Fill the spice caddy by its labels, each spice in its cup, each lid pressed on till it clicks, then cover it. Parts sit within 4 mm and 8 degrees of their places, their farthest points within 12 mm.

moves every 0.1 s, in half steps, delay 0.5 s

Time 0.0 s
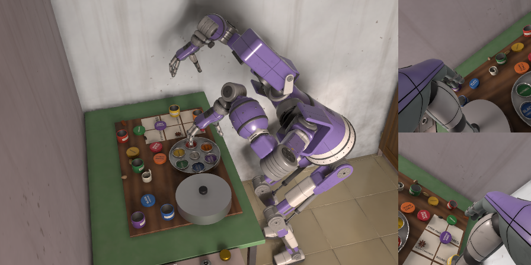C542 R478765649500600500402500482096t515488623i521606624m504606625r487607622e524755715 L498774554500600500598500518096t515512623i521394624m504394625r487393622e558755498

hold
B502502500
B506508500
B511516500
B516524501
B520529501
B523531500
B523532500
B522531501
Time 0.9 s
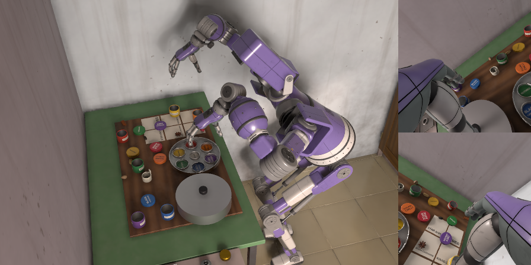C542 R477765646500600500402500482096t515488623i521606624m504606625r487607622e522755712 L497774551500600500598500518096t515512623i521394624m504394625r487393622e556755494

B519527501
B515520500
B509513500
hold
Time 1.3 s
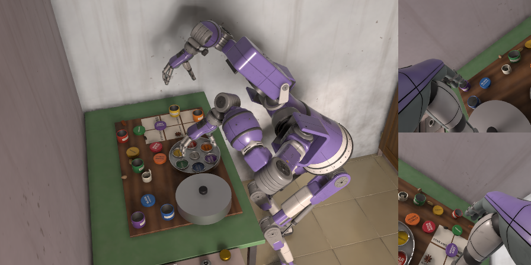C542 R470765631500600500402500482096t515488623i521606624m504606625r487607622e515755697 L490774536500600500598500518096t515512623i521394624m504394625r487393622e549755480

hold
hold
hold
hold
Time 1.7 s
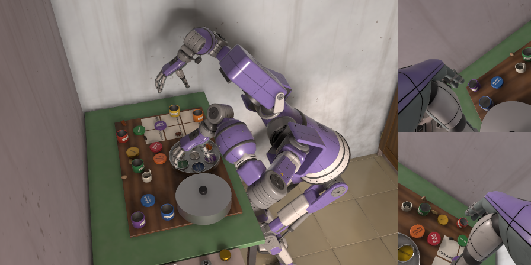C542 R465765620500600500402500482096t515488623i521606624m504606625r487607622e510755686 L485774525500600500598500518096t515512623i521394624m504394625r487393622e545755469

hold
hold
hold
hold
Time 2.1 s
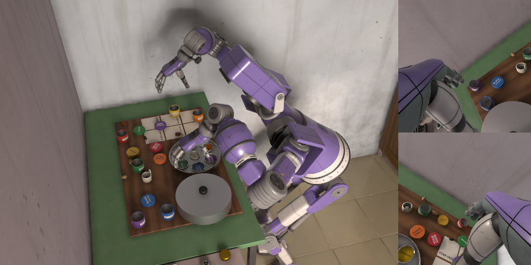C542 R465765620500600500402500482096t515488623i521606624m504606625r487607622e510755686 L485774525500600500598500518096t515512623i521394624m504394625r487393622e545755469

R500502494496500499500
R501506484491500495500
R502510473486502491500
R504514463479504487500
R507518454472504482500
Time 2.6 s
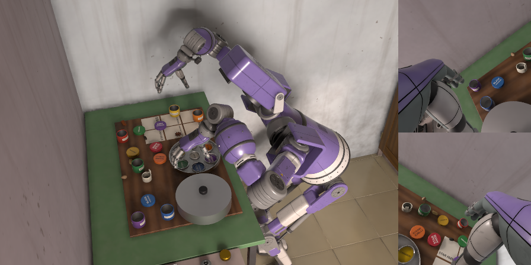C542 R465765620500600500402500482096t515488623i521606624m504606625r487607622e510755686 L485774525500600500598500518096t515512623i521394624m504394625r487393622e545755469

R510520442465506478500e492510498
R513518435459508472500e491510495
R515514427455512464500e487514494
R520512420452516455500e482518490
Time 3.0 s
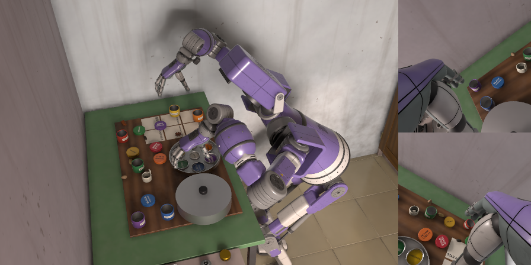C542 R466767614506599490402504483096t515488623i521606624m504606625r487607622e509756685 L485774525500600500598500518096t515512623i521394624m504394625r487393622e545755469

R521506416448518447500e482520490
R522500415444524440500
R519490418443528429500
R512480418441532417500
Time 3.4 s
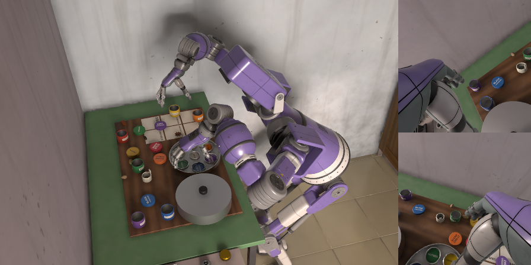C542 R469770599524589461403520486096t515488623i521606624m504606625r487607622e506758684 L485774525500600500598500518096t515512623i521394624m504394625r487393622e545755469

R500472422442536407500e480532485
R487470430444538393500e483534488
R473470443447540386500
R455476452450540376500
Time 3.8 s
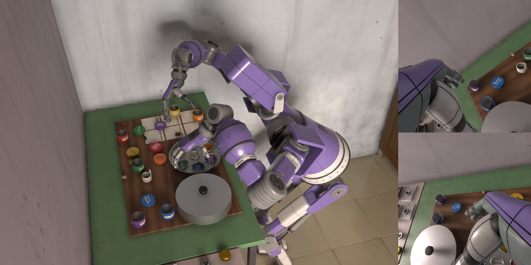C542 R475769580546550427418556486096t515488623i521606624m504606625r487607622e502764681 L485774525500600500598500518096t515512623i521394624m504394625r487393622e545755469

R439488461454538365500
R426508469457534355500
R421530478461530348500
R422554481463526345500
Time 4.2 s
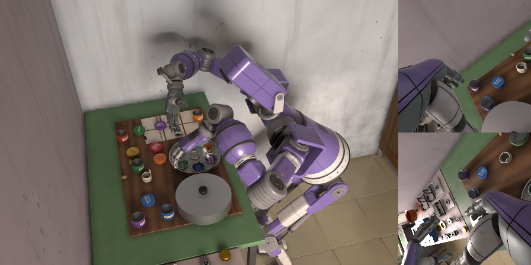C542 R472760564533481408471591471096t515488623i521606624m504606625r487607622e498771678 L485774525500600500598500518096t515512623i521394624m504394625r487393622e545755469

R428574481465522343500
R433588478464522341500
R437590475462524340500
R442580472463530349500
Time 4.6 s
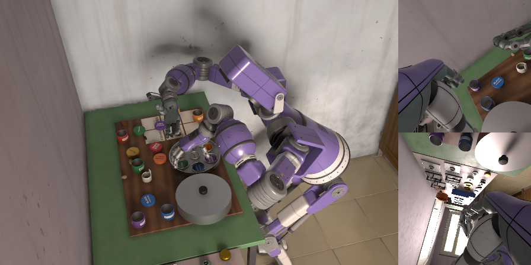C542 R452761557459453422557554438096t515488623i521606624m504606625r487607622e494781674 L485774525500600500598500518096t515512623i521394624m504394625r487393622e545755469

R448558472469536370500e478500457
R456538473476542387500e475476454
R465524478479544403500e475460454
R478524482484546413500e478458453
